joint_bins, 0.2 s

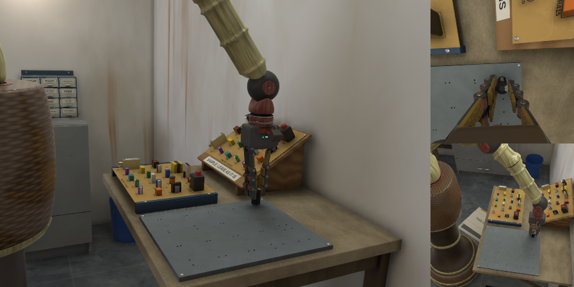R joints 28 51 32 61 0 35 -99, 635 -316 47, 0 0 -100, 95 -32 0, 23. Torso joints 413. Camera -152 -984 412, 67 71 -23, 73 -68 4

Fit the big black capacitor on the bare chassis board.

124 115 130 138 128 128 158 29 128
